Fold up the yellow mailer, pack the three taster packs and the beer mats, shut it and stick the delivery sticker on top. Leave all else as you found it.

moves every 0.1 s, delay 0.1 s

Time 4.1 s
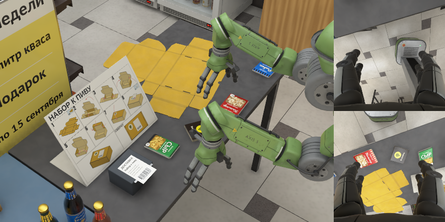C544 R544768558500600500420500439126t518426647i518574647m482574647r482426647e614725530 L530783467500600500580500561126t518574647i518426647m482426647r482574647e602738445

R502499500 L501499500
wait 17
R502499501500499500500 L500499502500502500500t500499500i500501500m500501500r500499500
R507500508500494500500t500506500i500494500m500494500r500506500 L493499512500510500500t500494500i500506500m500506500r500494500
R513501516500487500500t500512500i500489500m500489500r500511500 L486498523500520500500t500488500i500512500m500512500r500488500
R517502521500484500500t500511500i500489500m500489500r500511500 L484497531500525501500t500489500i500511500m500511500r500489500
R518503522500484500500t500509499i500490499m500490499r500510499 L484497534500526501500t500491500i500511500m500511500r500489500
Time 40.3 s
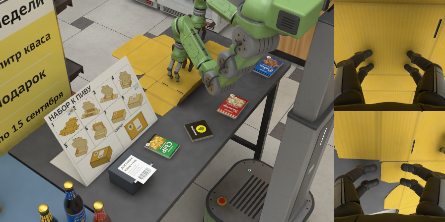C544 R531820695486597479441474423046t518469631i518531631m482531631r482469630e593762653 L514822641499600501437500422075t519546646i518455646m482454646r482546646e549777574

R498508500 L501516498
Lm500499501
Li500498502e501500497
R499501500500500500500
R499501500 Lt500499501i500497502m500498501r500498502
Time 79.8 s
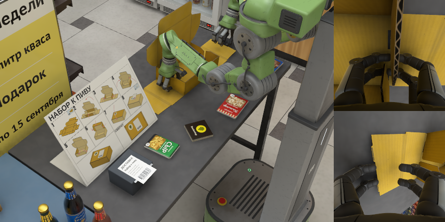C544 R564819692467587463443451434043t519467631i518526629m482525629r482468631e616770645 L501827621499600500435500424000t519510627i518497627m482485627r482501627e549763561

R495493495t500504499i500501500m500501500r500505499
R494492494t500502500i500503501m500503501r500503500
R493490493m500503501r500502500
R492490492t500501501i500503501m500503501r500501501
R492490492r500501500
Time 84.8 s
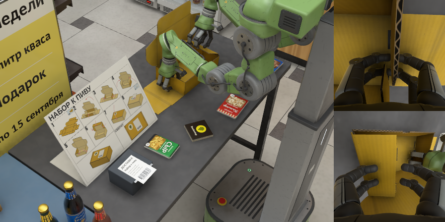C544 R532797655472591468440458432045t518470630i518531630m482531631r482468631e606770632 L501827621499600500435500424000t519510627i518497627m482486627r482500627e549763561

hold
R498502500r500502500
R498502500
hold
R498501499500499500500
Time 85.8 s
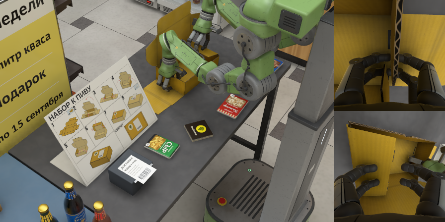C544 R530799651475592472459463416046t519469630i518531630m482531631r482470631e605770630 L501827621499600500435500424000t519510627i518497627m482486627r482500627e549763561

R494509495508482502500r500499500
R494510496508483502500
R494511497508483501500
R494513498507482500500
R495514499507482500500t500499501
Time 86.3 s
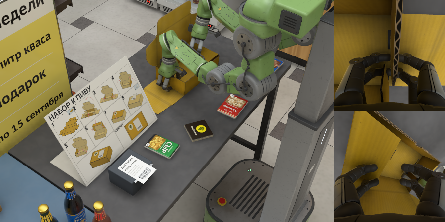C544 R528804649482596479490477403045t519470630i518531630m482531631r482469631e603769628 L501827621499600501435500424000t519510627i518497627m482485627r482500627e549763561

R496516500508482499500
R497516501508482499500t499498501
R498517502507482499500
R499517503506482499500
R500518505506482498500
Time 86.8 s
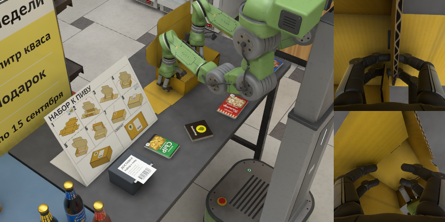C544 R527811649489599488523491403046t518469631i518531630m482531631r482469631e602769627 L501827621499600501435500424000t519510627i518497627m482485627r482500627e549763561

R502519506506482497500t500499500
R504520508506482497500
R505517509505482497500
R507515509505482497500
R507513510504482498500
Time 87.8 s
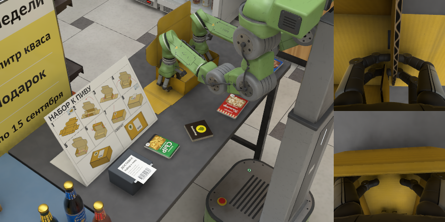C544 R535824657500600501575500434046t519470630i518531630m482531631r482469631e604770626 L501827621500600501435500424000t519510627i518497627m482485627r482500627e549763561

R504500508499500500500
R503498507
R504497508
R504498508
R504498508
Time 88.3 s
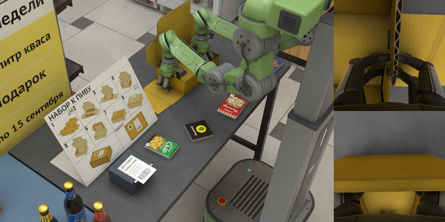C544 R537824659500600500576500435046t519469631i518531630m482531631r482469631e605770626 L501827621500600501435501424000t519510627i518496627m482485627r482500627e549763561

R504498508
R504498507i500501500
R504498507
R504499507
R503502506
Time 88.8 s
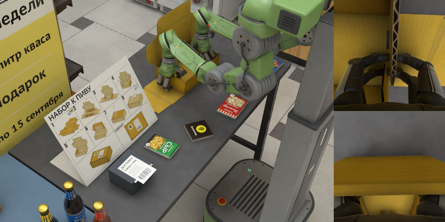C544 R538823660500600500575500434046t518468631i518530631m482531631r482469631e605770626 L501827622500600501435501424000t519508627i518495627m482485627r482500627e549763561

R503504506
R502505505t500499501
R502506505
R502506504t500499501
R502506503i500501501
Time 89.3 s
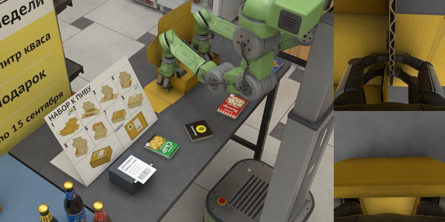C544 R538825661501600501575500434047t518468631i518531630m482531631r482469631e605771626 L501827622500600501435501424000t519508627i518495627m482485627r482500627e549763561

hold
Ri500500501
Rt500500501
hold
R501504503t500498504i500503505m500505504r500496504
R498502503t501493511i500510513m500512512r500489512
R495499503500500501500t501483517i500514517m500515517r500486516
R495496502503499505500t501479514i500516515m500517515r500484514
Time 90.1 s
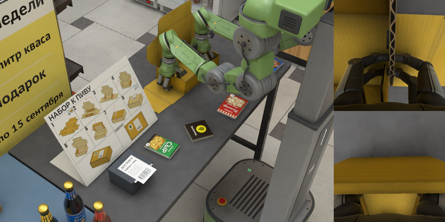C544 R536823662499600502575502434057t519464642i518537641m482536641r482460642e604770627 L501827622500600501435501424000t519508627i518495627m482485627r482500627e548763562

R497495501507500509500t501481507i500517509m500519509r500485508
R499493499510501513500t500484500i500512503m500514503r500496501
R500489499512500514500t499488497i500506499m500507499r500498498
R501485499512500515500t499499497i500506497m500506497r500504498
R500480499512500515500t500509499r500501499
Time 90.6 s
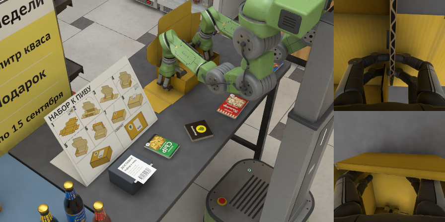C544 R535816663478596519573529438093t518440647i518549648m482550648r482450647e616774620 L501827622500600501435501424000t519508627i518495627m482485627r482500627e549763561

R501480498511500513500t500512500i500499499m500498499r500502500
R500481499509500510500t500511500i500491500m500490500r500510500
R499484500505500507500t500518499i500475498m500475498r500525498
R499488501502501504500t500525496i500463493m500464493r500537492
R499492505500505503500t500495500i500507500m500508500r500491500
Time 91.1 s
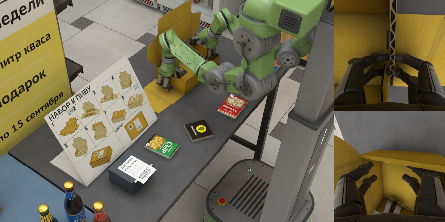C544 R535807663464588531566548442047t519467646i518529645m482528645r482474645e625776616 L501827622500600501435501424000t519508627i518495627m482485627r482500627e549763561

R500496508498508503500i500522501
R501498507497506502500i500529501
R502502504i500522499
R502507503500501500500i500518499
R502512502i500514498
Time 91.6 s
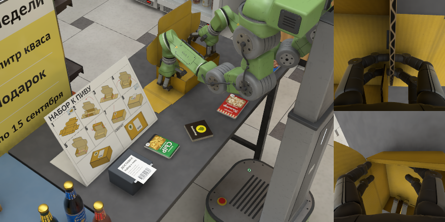C544 R535806665463587531559548436083t519452647i518551647m482547647r482453647e625776616 L501827622500600501435501424000t519508627i518495627m482485627r482500627e549763561

R501515501i500510498
R501517501i500506499
R502519501t500502500i500502500
R502520502i500499500
R501519503t501508501i500496501
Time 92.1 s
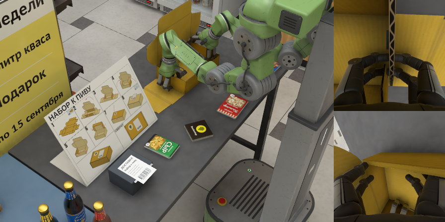C544 R535810665462586534559552438098t517444645i518558646m482548647r482453647e627777615 L501827622500600501435501424000t519508627i518495627m482485627r482500627e548763562

R501518503t501512502i500495501
Rt502514502i500494501
R501514503t502516502i500493501
R499504501t502518502i500492501
R498494501494500495500t502520502i500492500
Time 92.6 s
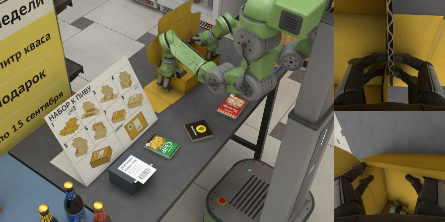C544 R535810664461585536559552439091t518445646i518551647m482548647r482453647e627777615 L501827622500600501435501424000t519508627i518495627m482485627r482500627e548763561

R497488503491499490500t501520501
R497484504488498486500i500496500
R497484505486497484500t500511499i500497500
R497485506486497484500t500505499
R498487507487497484500t499492500
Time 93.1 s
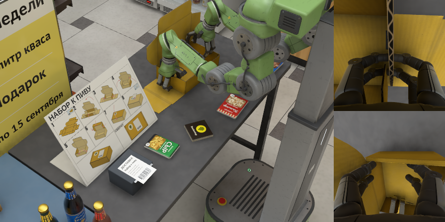C544 R534803665480597517571526434066t519465647i518547647m482548647r482453647e611770623 L501827622500600501435501424000t519508627i518495627m482485627r482500627e549763561

R500491506488497485500t499488500
R507497500490498487500i500499500r500498500
R512503494492498490500t500495500i500501500
R508508493495499494500i500502500
R502511497i500502500
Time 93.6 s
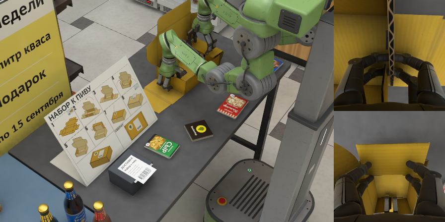C544 R538802664499600500575501434078t518452647i518546646m482547646r482452647e603761629 L501827622500600501435500424000t519509627i518495627m482486627r482500627e549763561

R500513499i500502500
R501516500
R501516500i500502501
Rm500501501
R501513500i500502502
R501509500m500501501
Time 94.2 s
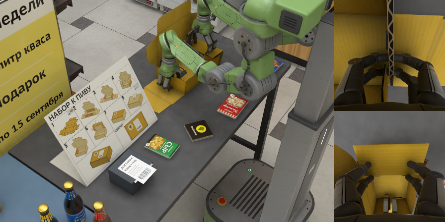C544 R538802664499600500575500434079t518452647i518547645m482548646r482453646e602761629 L501827622500600501435501424000t519509627i518495627m482486627r482500627e548763561

R501502500m500502501
R500496497501500500500i500503502
R490498487504500504500
R479505476507500508500i500500499m500499500
R479523474508500510500i500498499
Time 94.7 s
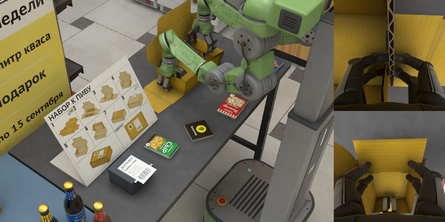C544 R536801661496600504576505435083t518452647i518551647m482549647r482451647e603763626 L501827622500600501435500424000t519509627i518495627m482486627r482500627e549763561

R484539479509501511500
R492540486506501509500i500495503
R497502503499500499500i500494509 L497502502500500500500
R498499508499500499500i500499512 B500500500
Ri500502507
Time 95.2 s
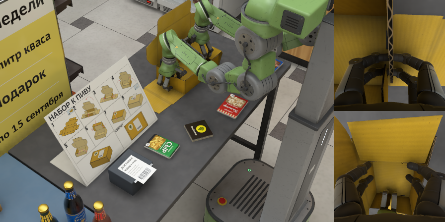C544 R530802655494599511576512436079t518452647i518547645m482548647r482452647e602766624 L500826622500600501435501424000t519510629i518496629m482486628r482500628e548763562

hold
Ri500500504
L502504499
R501509501500501503500i500503502
R506503499499507502500 L502506499
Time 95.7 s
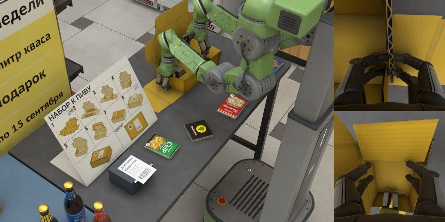C544 R530801656492599512576515436077t518452647i518545648m482548647r482452647e603766624 L500826622499600502435501424000t519510629i518496629m482486628r482500628e548763562

R511496498498514503500i500504501 L502509499
R511494500496522503500i500508500 L502511499
R509495503495527503500i500506499 L502513499
R506498504495528501500i500501498 L502515499
R505499506495528500500i500499498 L502516498
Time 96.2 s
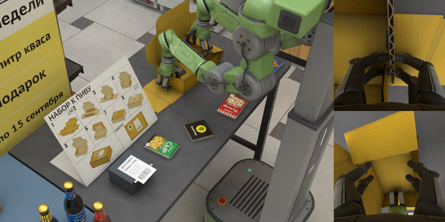C544 R534799656493599509549511413082t518452647i518550649m482548647r482452647e605766624 L500826622499600501435501424000t519510628i518497628m482486628r482500628e548763562

R504499506494529501500e499495504
R505499506494529501500 L502516498499500499500
R505500506494528500500
R505500506494528500500
R505500506494528500500
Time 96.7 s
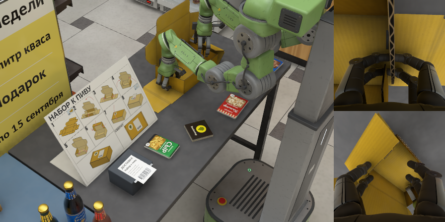C544 R538798658494600502497501400081t518452647i518548647m482548647r482452647e605765627 L500827622499600501435501424000t519510627i518497627m482486628r482500627e548762562

R505500506494528500500
R505500506494528500500
R505500506494528500500
R505500506494528500500
R505501507494528499500
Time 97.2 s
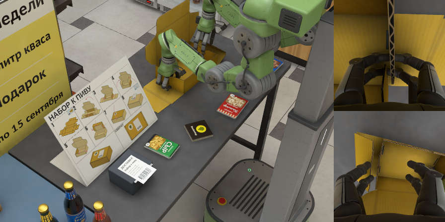C544 R541798661492600494447491416081t518452647i518548647m482548647r482453647e606766629 L500827622499600501435501424000t519510627i518497627m482486628r482500627e548762562

R505501508493528498500
R505502509493528497500
R505502510493528497500
R504501510493528497500
R504501510493528497500
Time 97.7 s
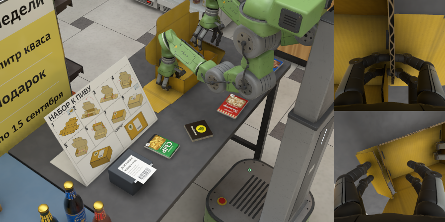C544 R545798665491599486411485456081t518452647i518548647m482548647r482452647e607764631 L500827622499600501435501424000t519510627i518497627m482486628r482500627e548762562

R504502510493528497500
R505502510493528497500
R505502510493528497500
R505502509493528497500
R505501509493528497500
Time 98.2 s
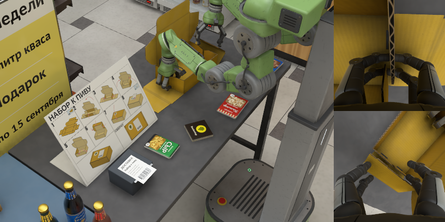C544 R548798670486597479401488509081t518452647i518548647m482548647r482452647e609764634 L500827622499600501435501424000t519510627i518497627m482486628r482500627e548762562

R505502509493528496500
R504503510493528497500t501505500
R500507510492528497500m500497500
R495513510492526496500
R493516505494517497500m500498499r500502500
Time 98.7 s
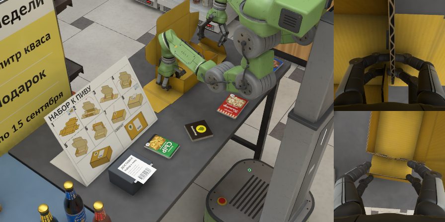C544 R550800674480594473418499557080t518453646i518548647m482548647r482450647e609767638 L500827622499600501435501424000t519510627i518497627m482486628r482500627e548763562

R495516501498507499500t500499500r500503500
R495514495
R492511491m500502501r500505500
R491509490r500505500
R490506491m500502501
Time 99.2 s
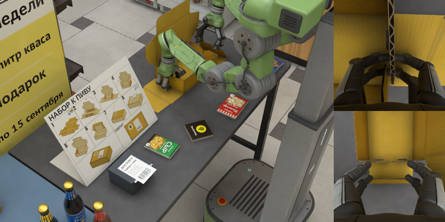C544 R546805672479594473424502565080t519452646i518548647m482547646r482451646e609771636 L500827622499600502435501424000t519510627i518497627m482486628r482500627e548762562

R490505491m500502501
R491505490r500499500
R493506492501499497500r500498500
R495507494504499495500m500499500
R496508496508500492500i500498500
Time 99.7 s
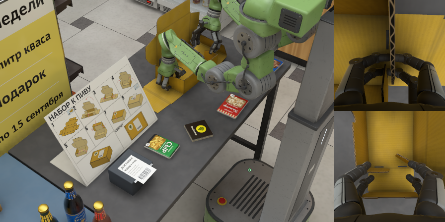C544 R542806668480595475425502566082t519452647i518549646m482549647r482453646e607772635 L500827623499600501435500424000t519510627i518497627m482486628r482500627e548762562

R496508497512500489500
R496507498513499488500
R496508498511499490500
R497506499507500493500
R498504500504500496500
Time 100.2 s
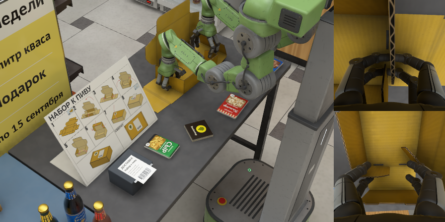C544 R541810666497600494425502566079t519452646i518547646m482548647r482453646e604771631 L500827623499600501435501424000t519510627i518497627m482486628r482500627e548762562

hold
Ri500501500
hold
hold
R497485500499500501500i500502500
R495471500497500503500
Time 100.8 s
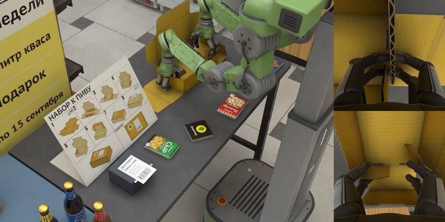C544 R541810666499600496425502566079t519452647i518547646m482548647r482453646e603770631 L500827623499600501435501424000t519510627i518497627m482486627r482500627e548762562

R493471499494499506500
R491480498493498508500
R493489498494499506500i500500501
R496496499497500503500i500499500
Ri500499500
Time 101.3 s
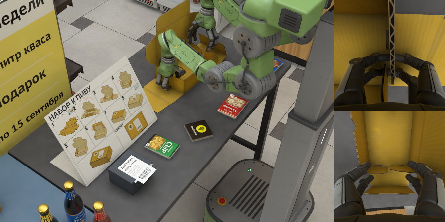C544 R538798665489599487424500565081t519452647i518549647m482548647r482452646e603766633 L500827623499600501435501424000t519510627i518497627m482486627r482500627e548762562

Re502490499
Re502489499
Re502489499
hold
hold
R510494515498500501500
